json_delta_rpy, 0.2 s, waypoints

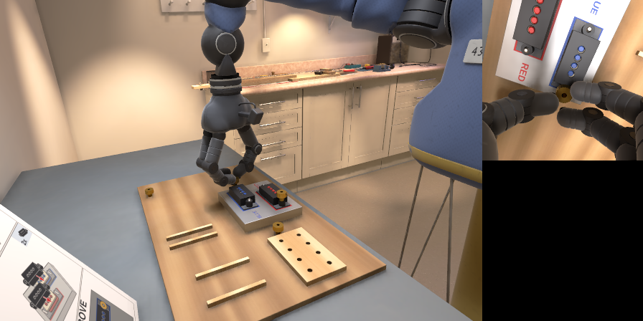R 583 -221 60, 0 0 -100, 93 36 0, 4, tips 0 -16 159, 15 17 160, -15 5 158. Camera 749 333 319, -30 -89 -36, -94 34 -6

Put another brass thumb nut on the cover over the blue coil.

{"arm": {"position": {"x": -1.5, "y": -0.7, "z": -0.9}, "rotation": {"roll": 0.0, "pitch": 0.1, "yaw": -15.0}, "grip": 0.00, "thumb": {"thumb_x": 0.0, "thumb_y": 1.5, "thumb_z": -0.5}, "index": {"index_x": 0.0, "index_y": -3.0, "index_z": -1.0}, "middle": {"middle_x": 0.0, "middle_y": -0.1, "middle_z": 0.1}}}
